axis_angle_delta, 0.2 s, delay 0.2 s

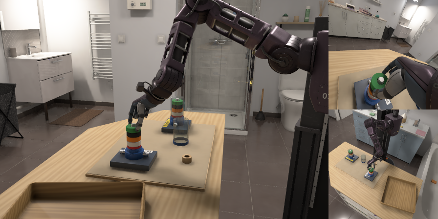R 332 -555 963, 32 -17 -93, -46 -89 0, 30, tips 12 9 105, 12 65 106, 6 38 53, -8 36 46, -19 35 43. Base. Camera 1010 12 1282, -80 -53 -29, -55 83 0

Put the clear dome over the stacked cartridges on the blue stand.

position: -3.4 0.7 3.1; rotation: 0.41 0.46 -0.79 8.8; gripper: 6.1; thumb: 0.1 -2.0 -0.1; index: 0.1 2.4 -0.2; middle: 0.0 -0.1 0.7; ring: 0.0 -0.2 0.6; little: 0.0 -0.2 0.4
base: 0.0 0.0 0.0
